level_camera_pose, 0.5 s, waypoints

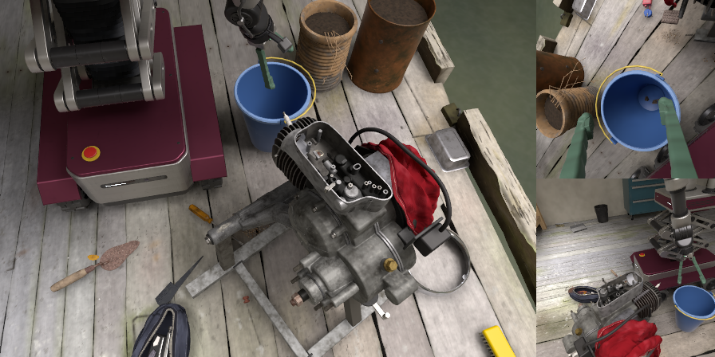R 58 786 749, 32 92 23, -42 35 -83, 96. Camera 1204, 3 88 47, 100 -4 0
R514696437532592523458535417096

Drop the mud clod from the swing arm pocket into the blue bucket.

done
